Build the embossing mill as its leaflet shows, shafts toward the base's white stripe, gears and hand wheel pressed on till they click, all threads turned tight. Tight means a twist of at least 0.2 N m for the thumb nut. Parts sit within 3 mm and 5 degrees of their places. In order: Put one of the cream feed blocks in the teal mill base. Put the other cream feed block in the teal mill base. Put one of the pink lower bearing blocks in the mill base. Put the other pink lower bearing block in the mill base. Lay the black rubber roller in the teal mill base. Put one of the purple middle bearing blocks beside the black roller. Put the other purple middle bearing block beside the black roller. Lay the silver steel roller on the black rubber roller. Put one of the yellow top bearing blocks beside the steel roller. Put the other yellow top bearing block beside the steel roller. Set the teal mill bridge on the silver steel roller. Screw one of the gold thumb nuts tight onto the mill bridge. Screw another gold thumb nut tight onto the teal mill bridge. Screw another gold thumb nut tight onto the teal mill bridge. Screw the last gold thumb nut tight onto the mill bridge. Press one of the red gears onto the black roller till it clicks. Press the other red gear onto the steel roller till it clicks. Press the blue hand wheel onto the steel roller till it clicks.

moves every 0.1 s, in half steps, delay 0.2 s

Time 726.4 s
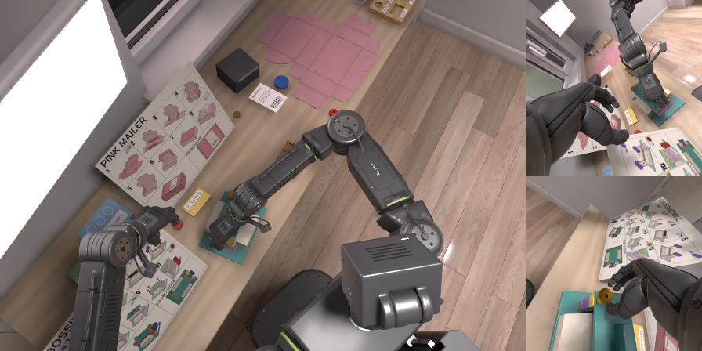C567 R480766310500600500421500439026t504520603i519559606m505559605r492534555l482533550e557707367 L448714304500600499452499412040t512487604i520434605m506434605r492466555l482467550e440682212

R496498476t507502501
R485498480t507506500
R479500487t505509500
R474500495t503512499
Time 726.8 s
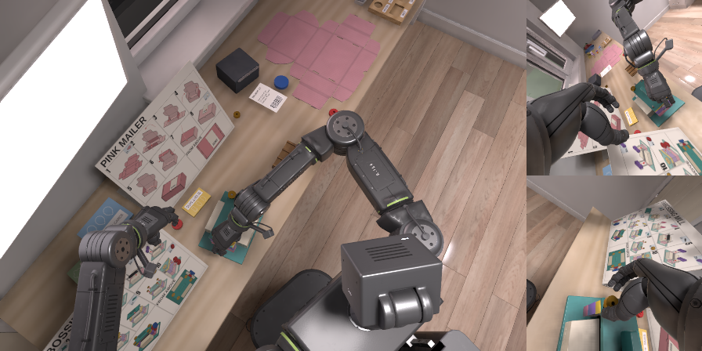C567 R481766306501600500421500439035t509511605i519559606m505559605r492534555l482533550e556707366 L448714304500600499452499412040t512487604i520434605m506434605r492466555l482467550e440682212

R476500504t499515499
R481500508t495516498
Rt493512498
R494500507t491510498
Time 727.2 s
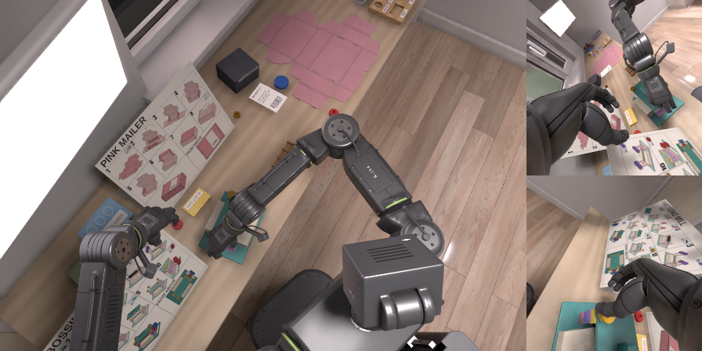C567 R478766305501600500421500439031t521514605i519559606m505559605r492534555l482533550e553707365 L448714304499600499452499412040t512487604i520434605m506434605r492466555l482467550e440682212

Rt489503499
Rt492499500
R505498502t494497501
R502498510501500502500t496495501
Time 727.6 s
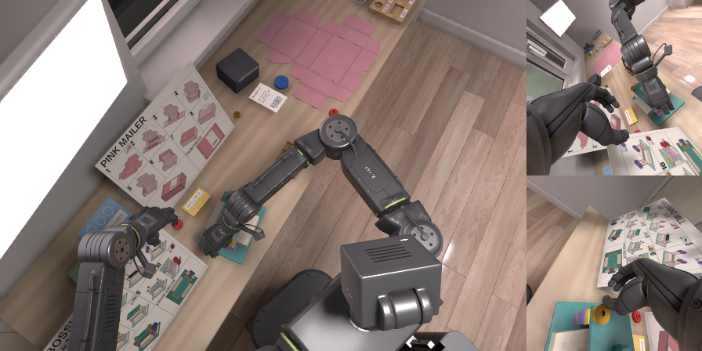C567 R476766306501600500421500439018t514528603i519559606m505559605r492534555l482533550e552708364 L448714304500600499452499412040t512487604i520434605m506434605r492466555l482467550e440682212

R499498520t498493501
R504500526501500502500t498491501
R511500526t499490502
R522502521t500489502
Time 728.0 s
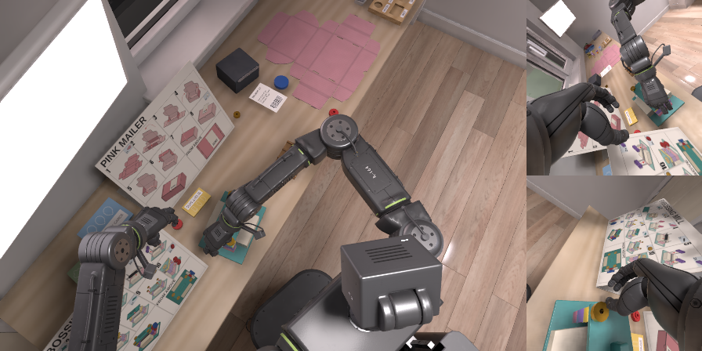C567 R476765307500600500421500439018t510528603i519559606m505559605r492534555l482533550e553708365 L448714303500600500452499412040t512487604i520434605m506434605r492466555l482467550e440682212

R527500513t502489502
R529500501t504493501
R527498491t504497501
R521500483t503502500e503494501
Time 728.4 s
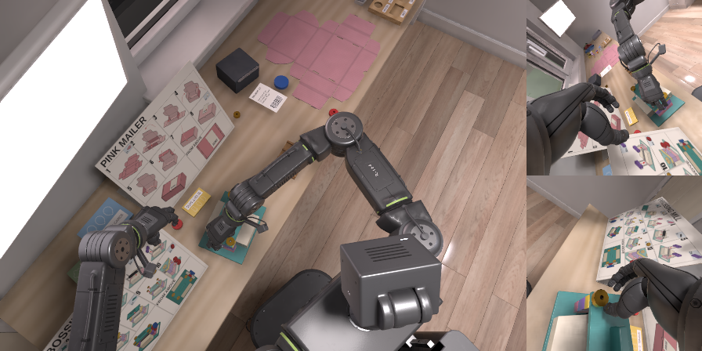C567 R478766311500600500421500439028t508518605i519559606m505559605r492534555l482533550e557708367 L448714304500600499452499412040t512487604i520434605m506434605r492466555l482467550e440682212

R513500479t501504500e495492498
R505500474t501505499
R495498476t501505499
R485498480t501507499
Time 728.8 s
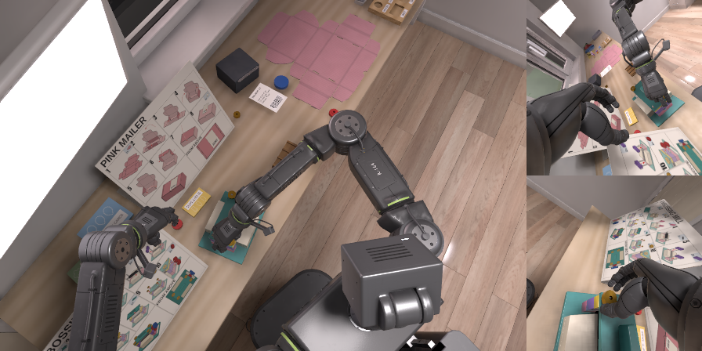C567 R482766309500600500421500439030t512516605i519559606m505559605r492534555l482533550e558707367 L448714304500600499452499412040t512487604i520434605m506434605r492466555l482467550e440682212

R479498485t501509499
R474498495t499512498
R474498504t496513498
R477498518t493513498
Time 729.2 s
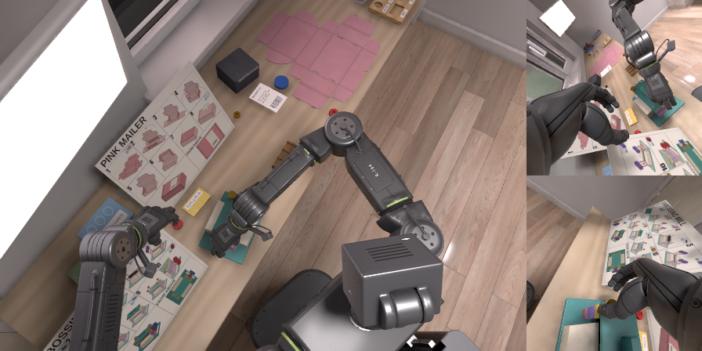C567 R480766305500600500421500439033t516513605i519559606m505559605r492534555l482533550e555707366 L448714304499600499452499412040t512487604i520434605m506434605r492466555l482467550e440682212

R485498526t491511498
R493500531t487507499
R508500529t487499500
R520500522t490494501
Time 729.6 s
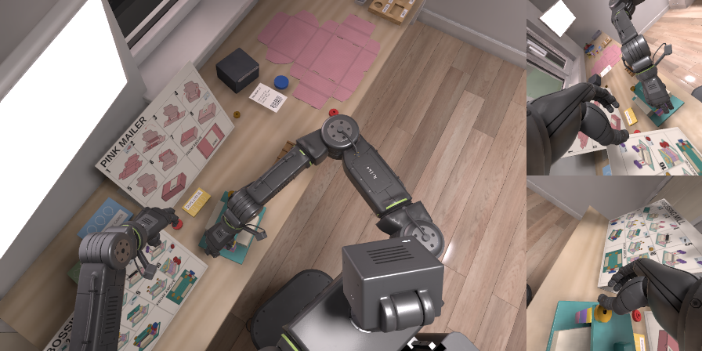C567 R476766306500600500421500439017t520529603i519559606m505559605r492534555l482533550e553708365 L448714303500600500452499412040t512487604i520434605m506434605r492466555l482467550e440682212

R528500515t493491502
R529500501t501492502
R527500491t505492502
R521500483t506494501
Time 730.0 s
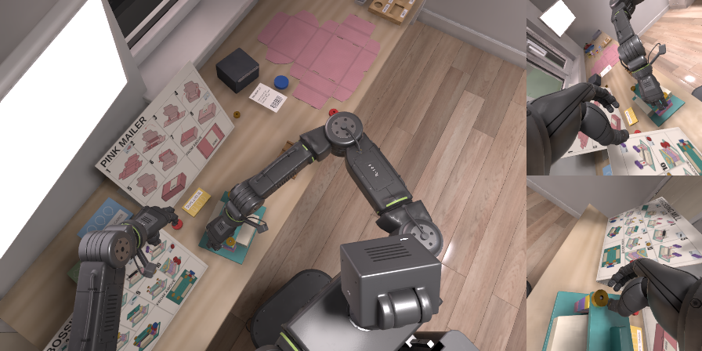C567 R478766311499600500421500439019t506527603i519559606m505559605r492534555l482533550e556708367 L448714304500600499452499412040t512487604i520434605m506434605r492466555l482467550e440682212

R514500477t508496501e495492498
R506498472t508499501
R495498472t508502500
R485498478t505505500
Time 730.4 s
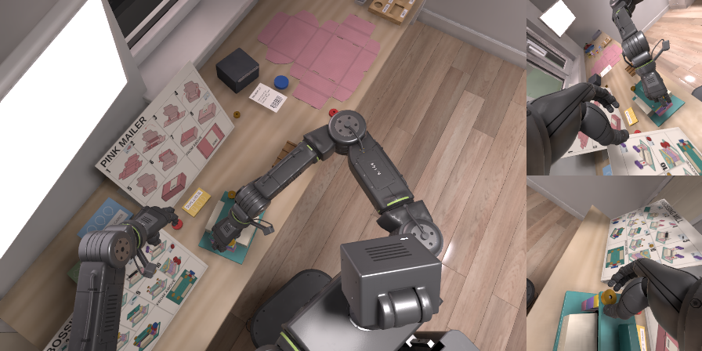C567 R482766309500600500421500439030t508516605i519559606m505559605r492534555l482533550e558707367 L448714304500600499452499412040t512487604i520434605m506434605r492466555l482467550e440682212

R478498488t502506499
R476498499t499507499
R479500506t496506499
R484500509t494507499
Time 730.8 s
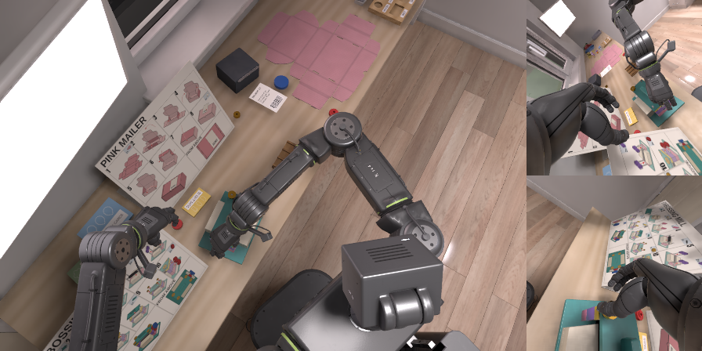C567 R480766305500600500421500439029t518516605i519559606m505559605r492534555l482533550e554707365 L448714304500600499452499412040t512487604i520434605m506434605r492466555l482467550e440682212

Rt492506499
R496500506t490502500
Rt489499500
Rt488497500
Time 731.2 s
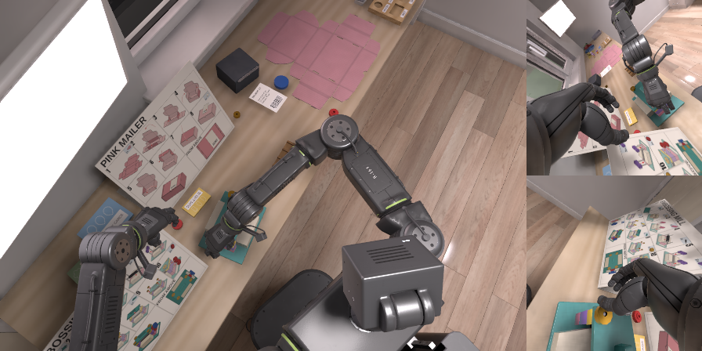C567 R477766305500600500421500439021t521525603i519559606m505559605r492534555l482533550e552707364 L448714303500600500452499412040t512487604i520434605m506434605r492466555l482467550e440682212

Rt489494501
Rt491492501
R503500507t494490501
R503500512t497490501
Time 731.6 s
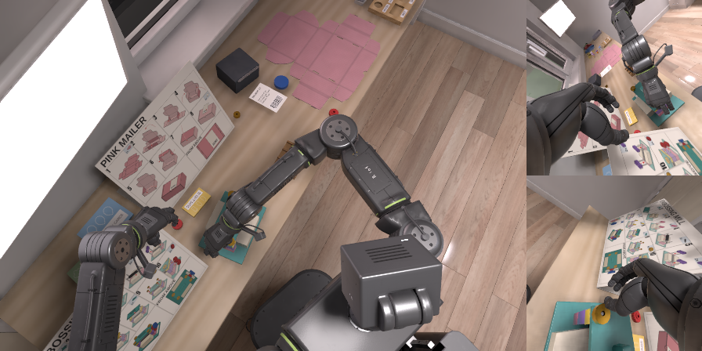C567 R476766305500600500421500439018t511528603i519559606m505559605r492534555l482533550e552707364 L448714304500600499452499412040t512487604i520434605m506434605r492466555l482467550e440682212

R504500516t499489502
R504502516t501488502
R504502516t502488502
R508502514t504488502
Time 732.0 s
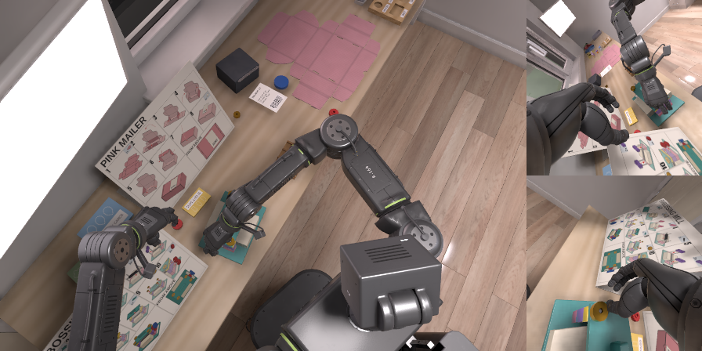C567 R476766307500600500421500439021t507525603i519559606m505559605r492534555l482533550e553707365 L448714304500600499452499412040t512487604i520434605m506434605r492466555l482467550e440682212

R512500513t506490501
R515500509t506493501
R516500508t506496501
R516500507t506500501
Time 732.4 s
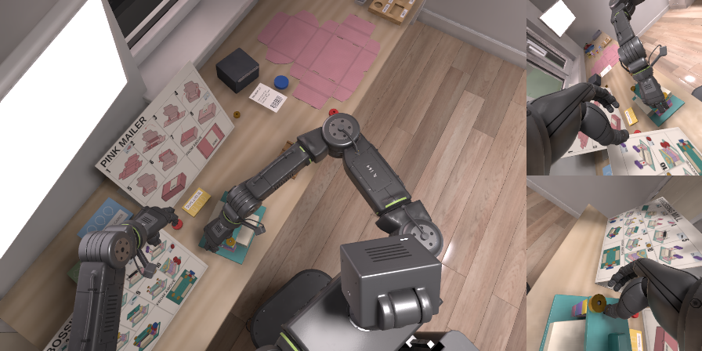C567 R476766309500600500421500439030t508516605i519559606m505559605r492534555l482533550e554708366 L448714304500600499452499412040t512487604i520434605m506434605r492466555l482467550e440682212

R515498505t504503500
R513498501t503505499
R514500497t502505499
R515500494t502505499
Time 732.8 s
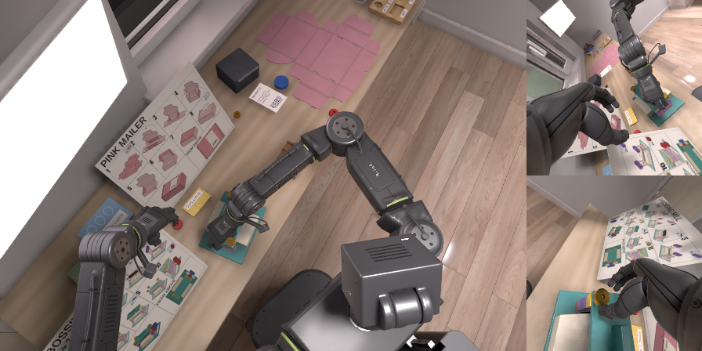C567 R478766311499600500421500439033t513513606i519559606m505559605r492534555l482533550e557708367 L448714304500600499452499412040t512487604i520434605m506434605r492466555l482467550e440682212

R517498493t502505499
R513498490t502506499
R511498489t501506500
R507500486t500506500
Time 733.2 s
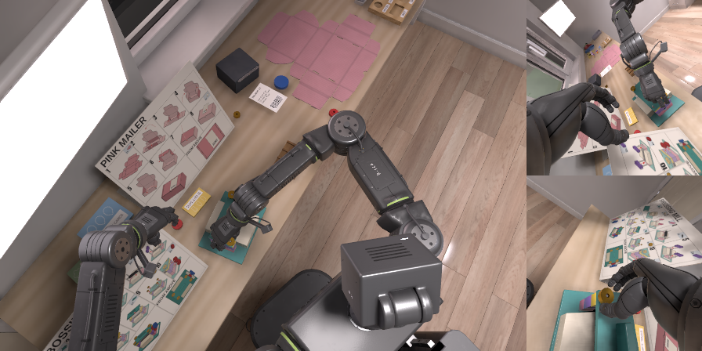C567 R481766310500600500421500439029t514516605i519559606m505559605r492534555l482533550e558708367 L448714304500600499452499412040t512487604i520434605m506434605r492466555l482467550e440682212

R505498485
R504498483t501507499
R500498485
R496500484t501509499
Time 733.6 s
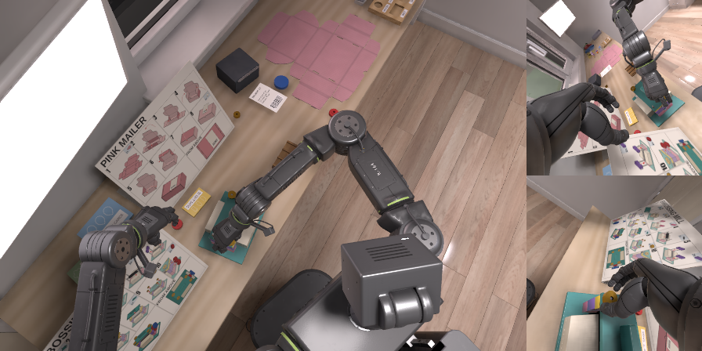C567 R482766308500600500421500439029t513517605i519559606m505559605r492534555l482533550e558708367 L448714304500600499452499412040t512487604i520434605m506434605r492466555l482467550e440682212

R490500487e484498492
R488500487t500510498e484496492
R487498490
R487498495t497510498
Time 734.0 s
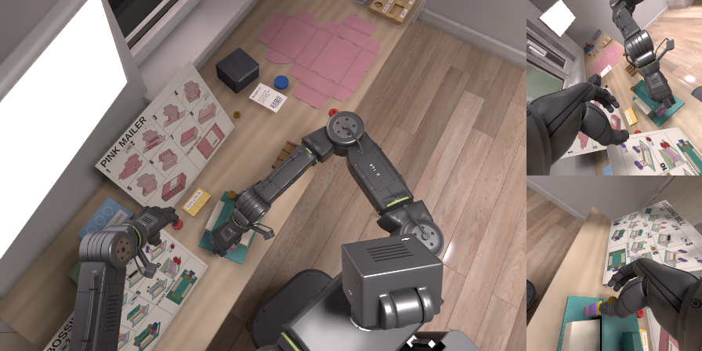C567 R482766306500600500421500439029t515517605i519559606m505559605r492534555l482533550e556708366 L448714304500600499452499412040t512487604i520434605m506434605r492466555l482467550e440682212

R487498499t495508498
R486498503t494506499
R487500505t492502499
R486500508t492499500
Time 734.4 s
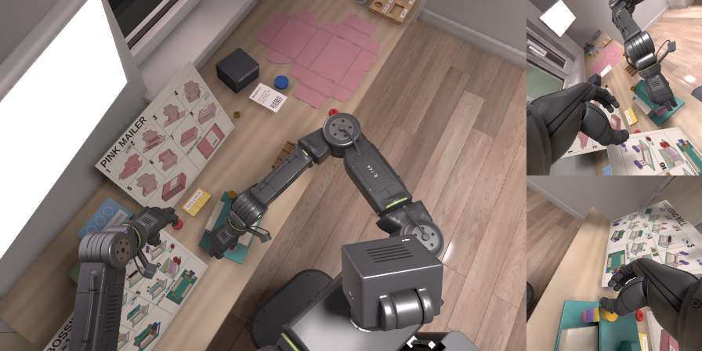C567 R479766305500600500421500439021t518525604i519559606m505559605r492534555l482533550e554707365 L448714304500600499452499412040t512487604i520434605m506434605r492466555l482467550e440682212

R489500511t492496501
R495500513t493493501
R497500514t495491501
R500500515t496489501
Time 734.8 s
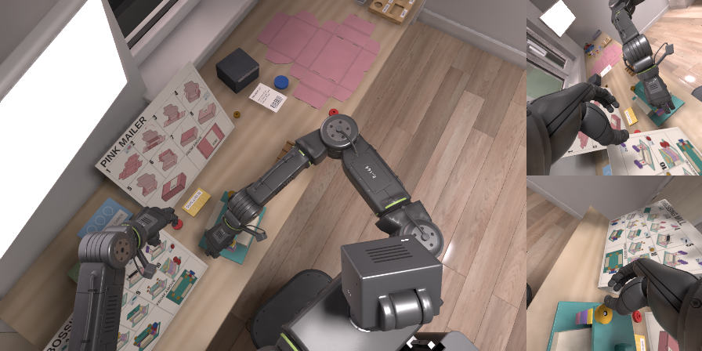C567 R477766305500600500421500439016t513529603i519559606m505559605r492534555l482533550e553707365 L448714304500600499452499412040t512487604i520434605m506434605r492466555l482467550e440682212

R502500516t498488502
R504500516t500488502
R508500514t501488502
R512500513t503488502
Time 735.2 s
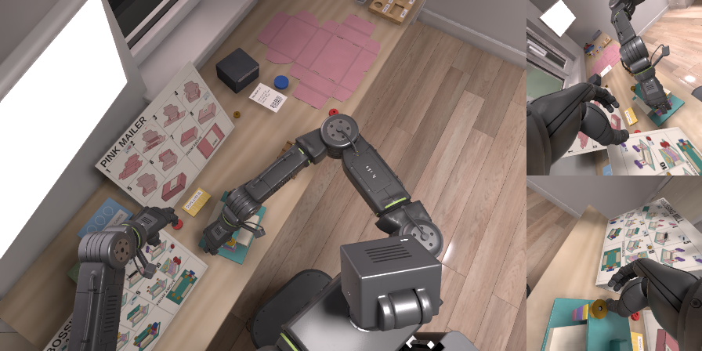C567 R476766308500600500421500439020t508526603i519559606m505559605r492534555l482533550e553708365 L448714304500600499452499412040t512487604i520434605m506434605r492466555l482467550e440682212

R515500511t504490502
R516500508t505493501
R516500507t505498500
R514500503t504501500
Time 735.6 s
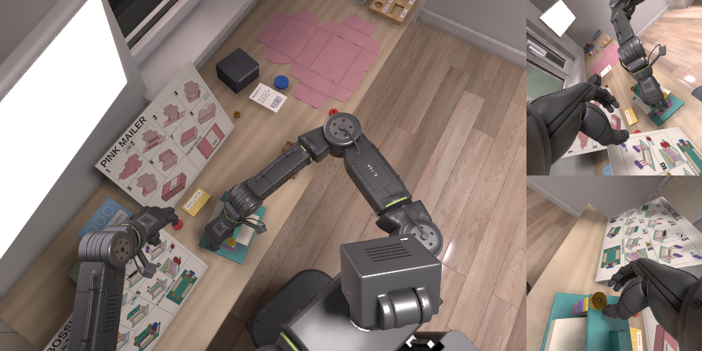C567 R477766310500600500421500439031t509514605i519559606m505559605r492534555l482533550e555708366 L448714304500600499452499412040t512487604i520434605m506434605r492466555l482467550e440682212

R514498498t502505500
R516498496t499507500
R515498494t499506499
R515500494t500505499
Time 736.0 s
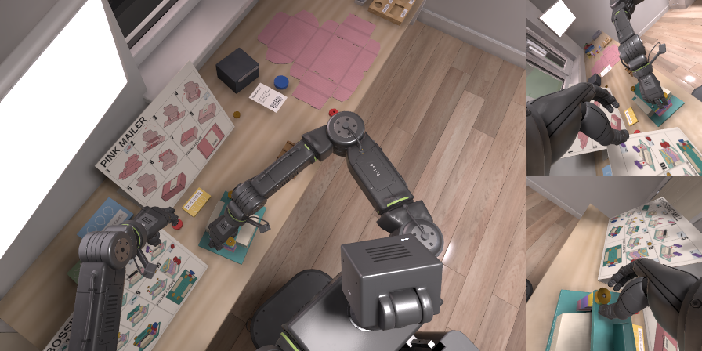C567 R479766311500600500421500439032t514514605i519559606m505559605r492534555l482533550e557708367 L448714304500600499452499412040t512487604i520434605m506434605r492466555l482467550e440682212

R511498491t501505499
R507498486
R507498484t502505499
R504498483
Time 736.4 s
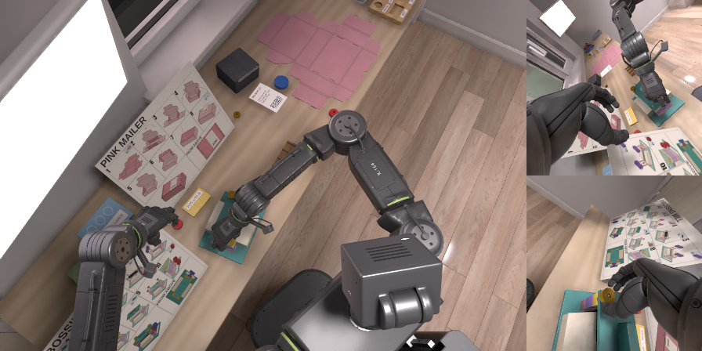C567 R481766310500600500421500439028t511518605i519559606m505559605r492534555l482533550e558708368 L448714304500600499452499412040t512487604i520434605m506434605r492466555l482467550e440682212

R504498483t504507499
R500498483t504508499
R494498485t504509499
R490500487t503510499e484496492
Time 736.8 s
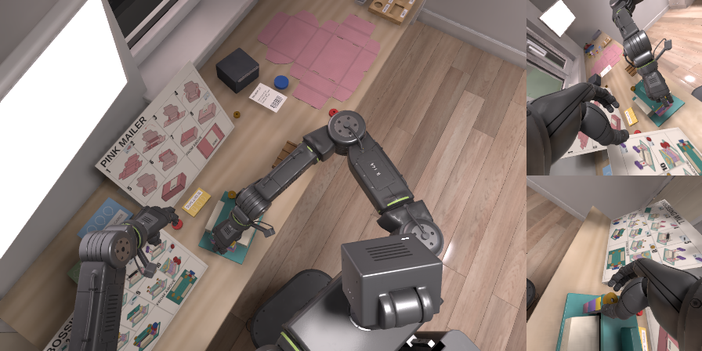C567 R482766308500600500421500439030t511516605i519559606m505559605r492534555l482533550e557708367 L448714304500600499452499412040t512487604i520434605m506434605r492466555l482467550e440682212

R489500489t501511499
R487498490
R487498495t496510498
R485498500t495508498
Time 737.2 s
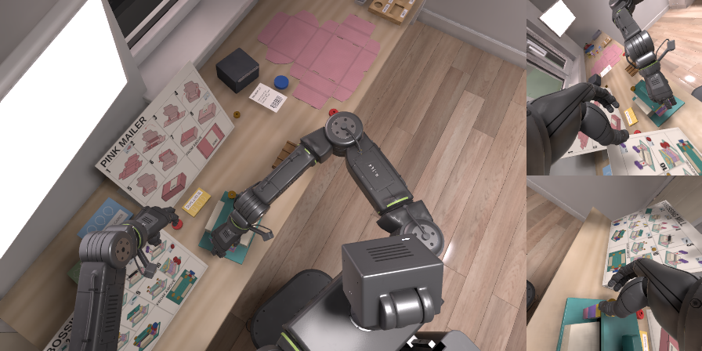C567 R481766305500600500421500439027t517518605i519559606m505559605r492534555l482533550e555707366 L448714304500600499452499412040t512487604i520434605m506434605r492466555l482467550e440682212

R486498503t493507498
R485498506t492505499
R484498509t490503499
R489500511t491499500
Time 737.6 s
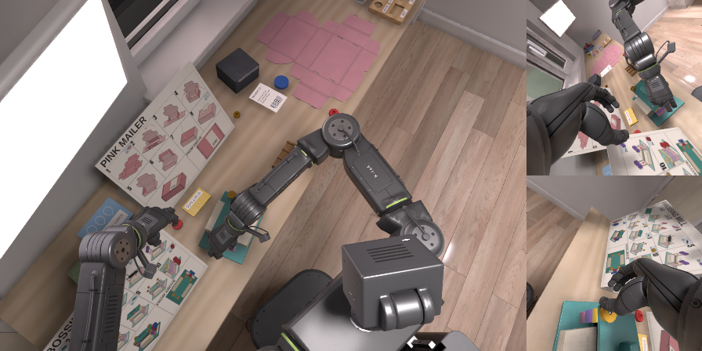C567 R479766305500600500421500439022t519524604i519559606m505559605r492534555l482533550e553707365 L448714304500600499452499412040t512487604i520434605m506434605r492466555l482467550e440682212

R495500513t493495501
R501500513t497493501
R502498514t499492501
R502500514t500491501
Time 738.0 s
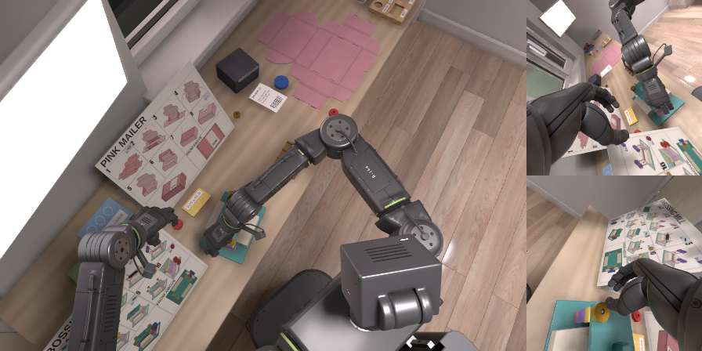C567 R476766306500600500421500439017t509528603i519559606m505559605r492534555l482533550e553708365 L448714304500600499452499412040t512487604i520434605m506434605r492466555l482467550e440682212

R504500516t501489502
R510500513t502489502
R513498510t503491501
R516500507t504492501
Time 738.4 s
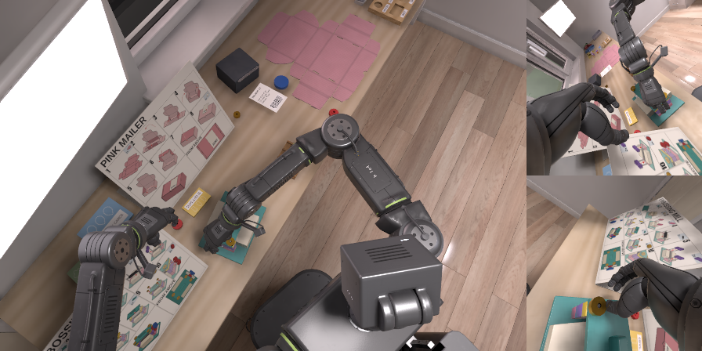C567 R476766309500600500421500439022t508523603i519559606m505559605r492534555l482533550e554708365 L448714304500600500452499412040t512487604i520434605m506434605r492466555l482467550e440682212

R516500507t505495501
R515498505t505498501
R515498500t505500501
R516498496t504502500
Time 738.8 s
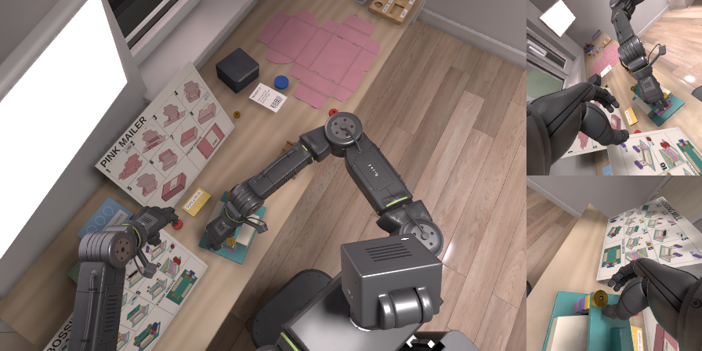C567 R478766311499600500421500439030t510515604i519559606m505559605r492534555l482533550e556708366 L448714304500600499452499412040t512487604i520434605m506434605r492466555l482467550e440682212

R516500496t502504500
R515500494t501505499
R514498492t501505499
R511498489t501505499
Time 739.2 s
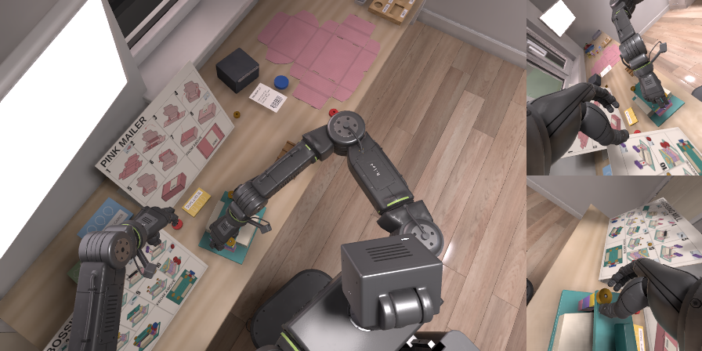C567 R480766310500600500421500439031t514515605i519559606m505559605r492534555l482533550e558708367 L448714304500600499452499412040t512487604i520434605m506434605r492466555l482467550e440682212

R507498486t501506499
R505498485
R503498486t500506499
R500498485t500507499
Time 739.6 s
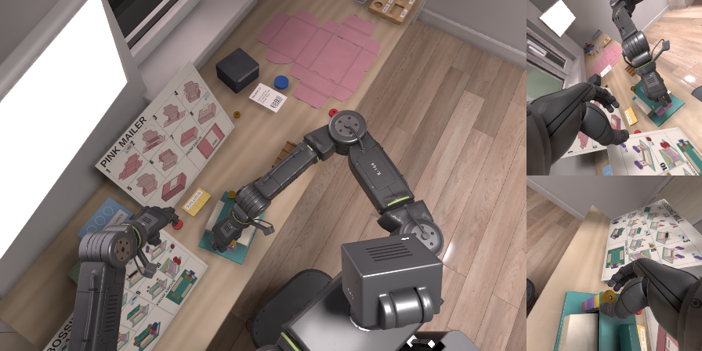C567 R482766309500600500421500439029t514517605i519559606m505559605r492534555l482533550e558708367 L448714304500600499452499412040t512487604i520434605m506434605r492466555l482467550e440682212

R497500486t501508499
R494500485t501510499e484494492
R490498487e484494492
R488498486t502514499
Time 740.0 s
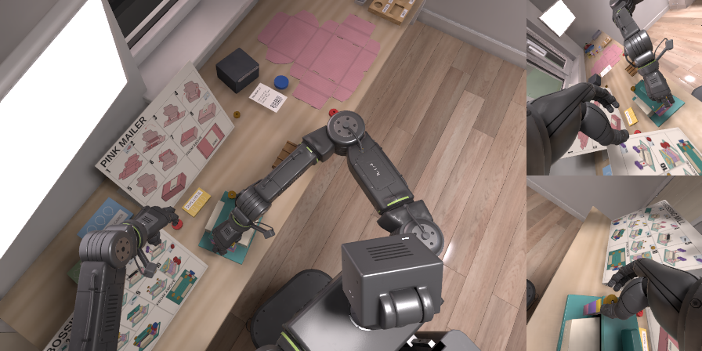C567 R482766307500600500421500439031t512515605i519559606m505559605r492534555l482533550e557708367 L448714304500600499452499412040t512487604i520434605m506434605r492466555l482467550e440682212

R501500497500500500500t503517498
Rt503520497
Rt502521497
Rt501519496
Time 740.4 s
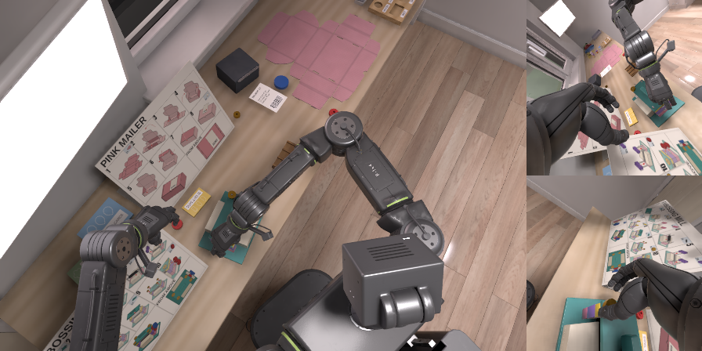C567 R481766306500600500421500439034t513512606i519559606m505559605r492534555l482533550e555707366 L448714304499600499452499412040t512487604i520434605m506434605r492466555l482467550e440682212

Rt500518496
Rt500518496
Rt499518496
Rt499518495
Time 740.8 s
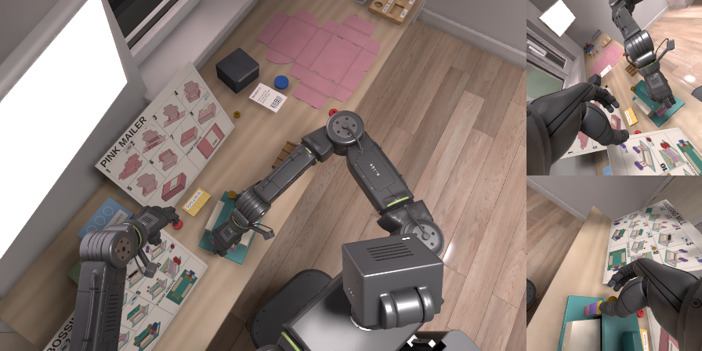C567 R482766306500600500421500439028t514518605i519559606m505559605r492534555l482533550e556707366 L448714304499600499452499412040t512487604i520434605m506434605r492466555l482467550e440682212

R499492498t498514496i500504500m500504500
R506478500500496500500t498513496
R509470501498486501500
R508474503499470503500t497510497
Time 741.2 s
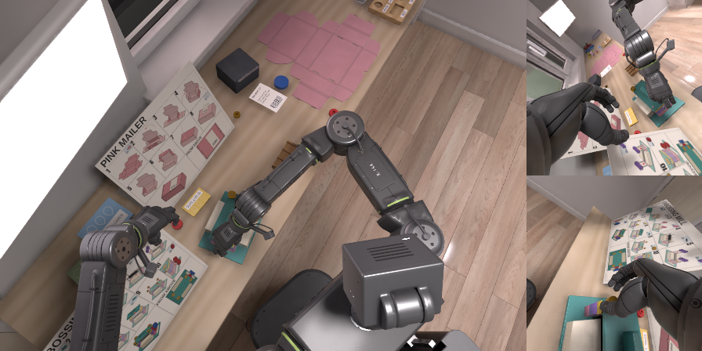C567 R482766307500600500421500439028t514519605i519559606m505559605r492534555l482533550e556707367 L448714304499600499452499412040t512487604i520434605m506434605r492466555l482467550e440682212

R505488507498456501500t498501499
R504496509496448502500t500490502
R504498509496446502500t500487503
R503498507496444502500
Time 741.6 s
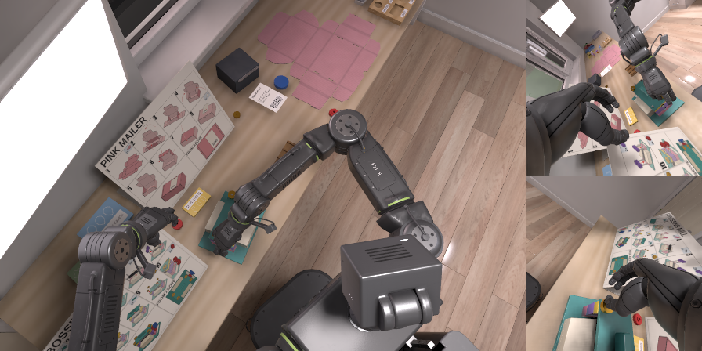C567 R483762307500600500431500428020t512529602i519562606m505562605r492534555l482533550e558707367 L448714304500600500452499412040t512487604i520434605m506434605r492466555l482467550e440682212

R501498508496444502500
R501498508496444502500
R501498508496446502500e471518482
R501500508496446502500e468514479
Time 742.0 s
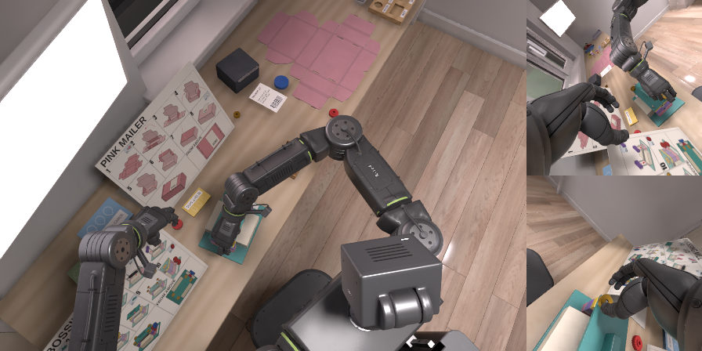C567 R483762309500600498459498409033t512517604i519562606m505562605r492534555l482533550e556713366 L448714304500600499452499412040t512487604i520434605m506434605r492466555l482467550e440682212

R501498508496448502500e465504478
R502500506498450501500e465494478
R502498506498462501500
R502498504500478500500e480486489
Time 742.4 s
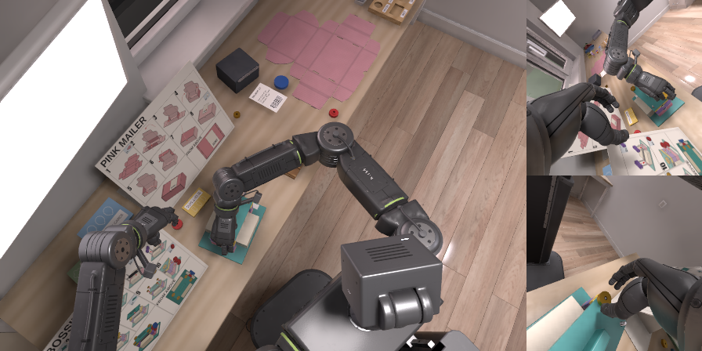C567 R483762310500600495491495401033t512517604i519562606m505562605r492534555l482533550e551716363 L448714304500600499452499412040t512487604i520434605m506434605r492466555l482467550e440682212

hold
R504498500501498502500
hold
hold
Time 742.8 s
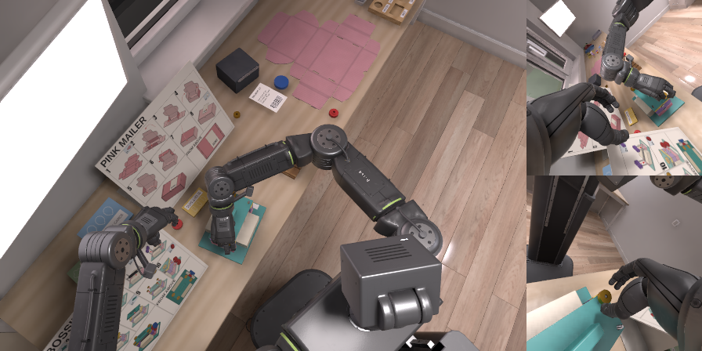C567 R483762311501600494509494401033t512517604i519562606m505562605r492534555l482533550e547714360 L448714304500600499452499412040t512487604i520434605m506434605r492466555l482467550e440682212

R502500499
hold
hold
hold
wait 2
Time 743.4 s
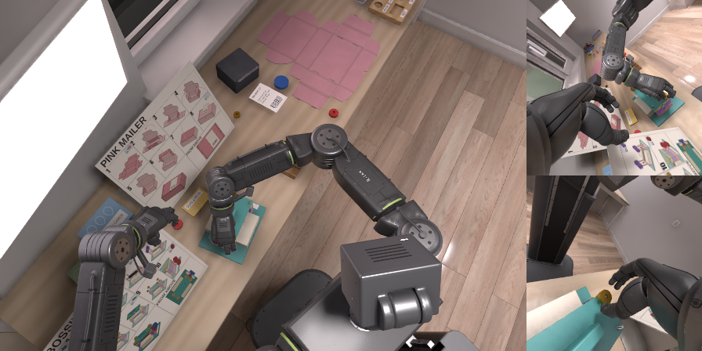C567 R483762311500600494509494401033t512517604i519562606m505562605r492534555l482533550e547714361 L448714304500600499452499412040t512487604i520434605m506434605r492466555l482467550e440682212

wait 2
R502508499e494494496
R502516499e491490495
R502522499e491492495
R503522501502500499500e494496496
R503514501
R503504501500500500500
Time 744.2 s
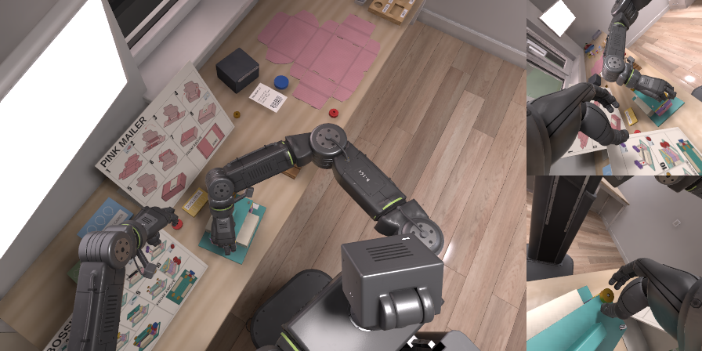C567 R483764311500600494509494401033t512517604i519562606m505562605r492534555l482533550e546712360 L448714304500600499452499412040t512487604i520434605m506434605r492466555l482467550e440681212

hold
hold
hold
hold
Rt500504500i500495500m500497500
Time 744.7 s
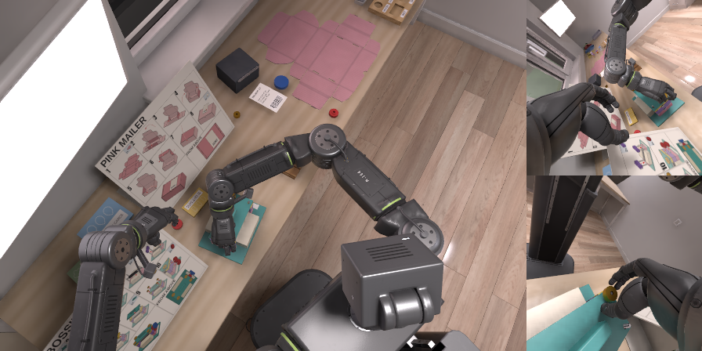C567 R482766311501600494509494401033t512517604i519562606m505562605r492534555l482533550e546712360 L448714304500600499452499412040t512487604i520434605m506434605r492466555l482467550e440682212

Rt500506500i500493500m500495500
Ri500493499m500495500
Rt500505500i500493499m500495500
Rt500504500i500498500m500495500
Rt500504500i500499500m500499500
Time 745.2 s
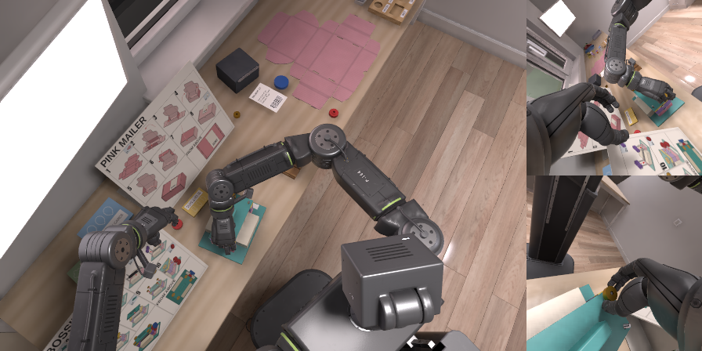C567 R483766311501600494509494401022t512522605i520557606m505558605r492534555l482533550e546712360 L448714304500600499452499412040t512487604i520434605m506434605r492466555l482467550e440682212

Rt501506499i500495499m500497499
Rt502517494i499489497m500491496r500500498l500501498
Rt503523491i498486495m500488495l500500498
Rr500500498l501500498
Rt502522491i498486495m499487494r500500498l501500498
Rm499487495r500500498
Rt502523491m499486495r500500498l500500498
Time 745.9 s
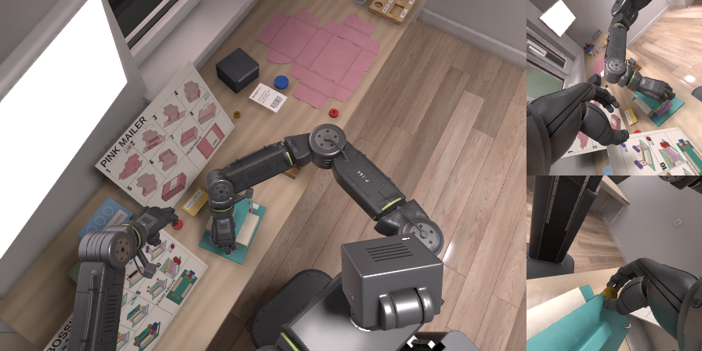C567 R483766311501600494509494401017t513526604i520554605m505556605r492534553l482533547e546712360 L448714304500600499452499412040t512487604i520434605m506434605r492466555l482467550e440682212

Rt502522491m500487495r500500498l500500498
hold
Rr500500498l500501498
R504498500500502500500
R504498500500514500500
R504498500500526500500m500488495r500501498l500501499
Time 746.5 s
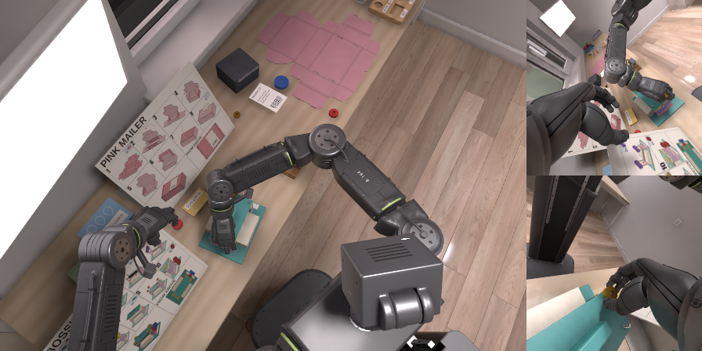C567 R482766311501600494509494401016t513526604i521554605m505555605r492534549l482534544e546712360 L448714304500600499452499412040t512487604i520434605m506434605r492466555l482467550e440682212

R504498500498536501500t502525490i497485495m500487495
R504498500498540501500t504528487i496484494m500485493
R504498500500540500500t505525490i496485495m500486494r499501499
R502498499500540500500t506524490i496487495m500487494e524484516
